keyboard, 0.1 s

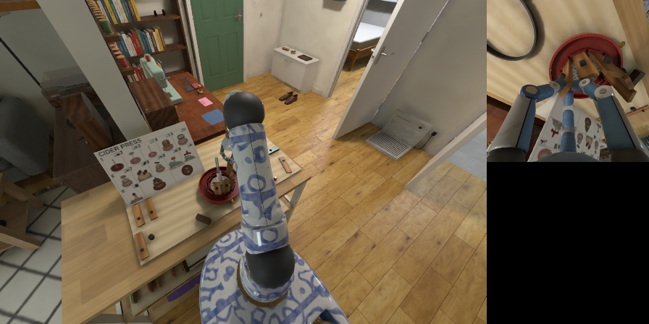R -65 679 607, -11 99 -4, -60 -10 -79, 10, tips 0 -13 147, 11 7 146, -10 7 147. Base. Camera 854, 0 75 66, 100 0 0

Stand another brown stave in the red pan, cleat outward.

> a4 f1 s2 i1 l1 x10
